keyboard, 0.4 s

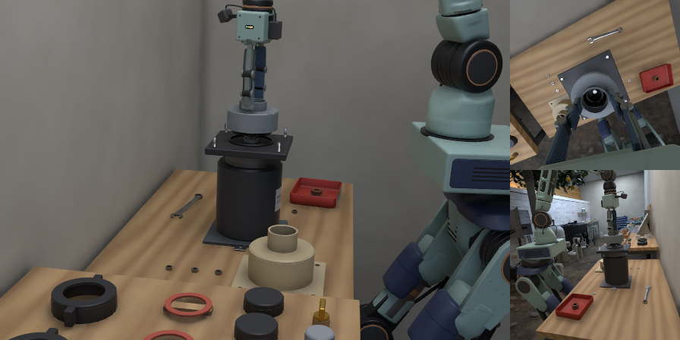R 8 261 1420, 0 100 0, 31 0 95, 58. Camera 571, 1 28 96, 100 -4 0

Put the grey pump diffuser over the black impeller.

> a1 f20 s1 x10
